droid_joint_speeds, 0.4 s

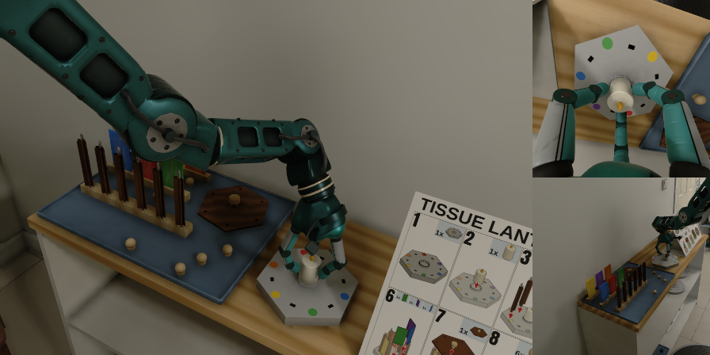R joints -6 30 45 -42 -71 -89, 543 -21 70, 0 -1 -100, -31 95 -1, 40, tips 0 -30 152, 24 14 152, -24 14 153. Torso joints 826. Base. Camera 148 -474 668, 43 70 -57, 87 -48 8

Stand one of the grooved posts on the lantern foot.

[-0.08, -0.22, 0.90, 0.09, -0.54, -0.42, 0.70, 0.000, 0.012, 0.000, -0.012, -0.006, 0.000, 0.011, -0.007, 0.000, 0.000, 0.000, 0.000, 0.000]
